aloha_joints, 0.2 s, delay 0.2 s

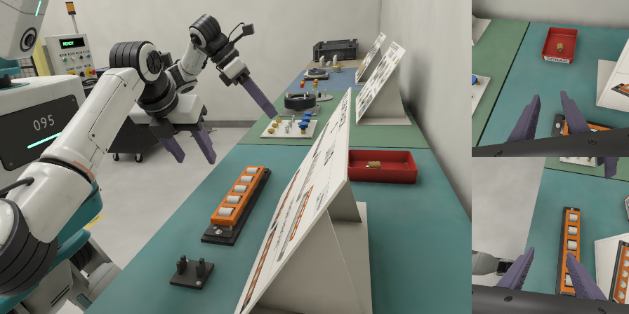R joints 81 10 -57 99 -93 88 -2, 402 117 148, 2 56 -83, 100 -4 0, 64. L joints 91 64 -62 113 -110 101 59, 522 359 183, 54 17 -82, 31 -95 0, 40. Torso joints 272. Base. Camera 695 -479 402, -30 88 -37, 95 28 -10
[1.582, 1.116, -1.074, 1.968, -1.927, 1.760, 1.027, 0.32, 1.407, 0.180, -1.002, 1.737, -1.630, 1.535, -0.043, 0.50, 0.272, 0.000, 0.000, 0.000]

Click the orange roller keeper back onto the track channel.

done
